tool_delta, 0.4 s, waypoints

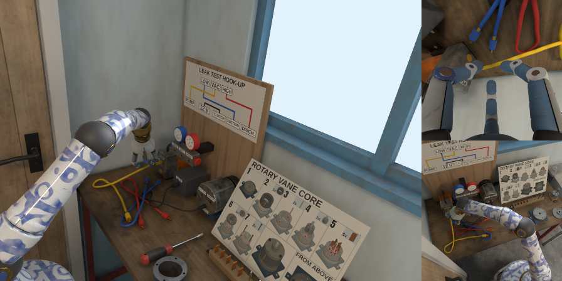R -210 619 1100, 1 92 40, -98 -8 20, 33, tips 0 -24 147, 21 12 147, -22 12 147. Base. Camera 1536, 4 41 91, 99 -10 0

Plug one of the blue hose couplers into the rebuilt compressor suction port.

R528487537480501463499t500500500i500501500m501500500 B500500500
